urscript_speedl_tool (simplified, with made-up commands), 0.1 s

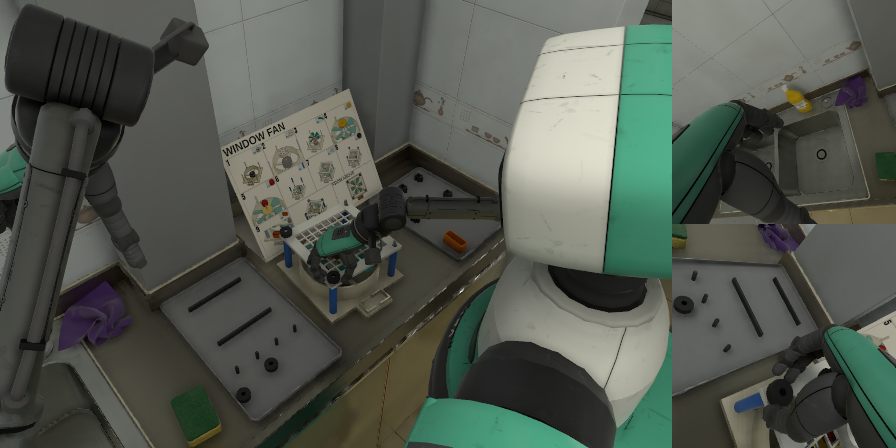R -2 809 700, -1 100 0, -98 -1 20, 31, tips 15 24 125, 24 69 125, 7 69 125, -10 41 64, -22 41 57. L -228 332 339, 0 100 0, 87 0 -49, 96, tips 15 12 123, 21 -106 124, 4 -106 125, -13 -107 122, -28 -104 102. Base. Camera 1719, 0 69 73, 100 -1 0

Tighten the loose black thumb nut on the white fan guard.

right: speedl(in_tool([0.000, 0.000, 0.000, 0.02, -0.01, -1.73]), a=5)
right: rq_move(174)
right: set_thumb([0.000, 0.000, 0.000])
right: set_index([0.000, 0.000, 0.000])
right: set_middle([0.000, 0.000, 0.000])
right: set_ring([0.000, 0.001, 0.010])
right: set_little([0.000, -0.020, 0.023])
left: speedl(in_tool([0.000, 0.000, 0.000, 0.00, 0.00, 0.00]), a=5)
left: rq_move(0)
left: set_thumb([0.000, 0.000, 0.000])
left: set_index([0.000, 0.000, 0.000])
left: set_middle([0.000, 0.000, 0.000])
left: set_ring([0.000, 0.000, 0.000])
left: set_little([0.000, 0.000, 0.000])
set_base([0.000, 0.000, 0.00])
